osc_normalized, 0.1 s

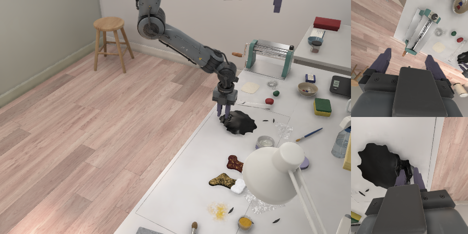R 295 -121 30, 1 0 -100, -98 19 -1, 23. L 482 415 327, 0 0 -100, 0 -100 0, 94. Base. Camera 337 -1269 909, -17 77 -62, 98 21 -1

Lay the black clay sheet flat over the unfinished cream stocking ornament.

[-0.045, 0.014, 0.129, 0.000, 0.000, 0.000, -0.35, 0.000, 0.000, 0.000, 0.000, 0.000, 0.000, -1.00, 0.000, 0.000, 0.000]
